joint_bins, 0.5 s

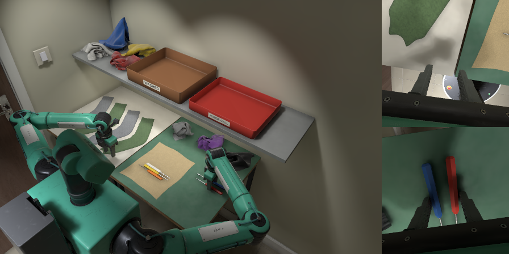R joints 77 35 -82 94 -101 91 -35, 615 -160 795, 0 0 -100, -100 -5 0, 51. L joints 82 78 -80 134 -90 92 -124, 401 342 872, 1 0 -100, 1 -100 0, 46. Torso joints 513. Base. Camera -193 -590 1960, 61 44 -66, 60 -80 3

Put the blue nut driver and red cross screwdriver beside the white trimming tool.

128 128 128 128 128 128 128 99 128 128 128 128 128 128 128 106 128 128 128 128
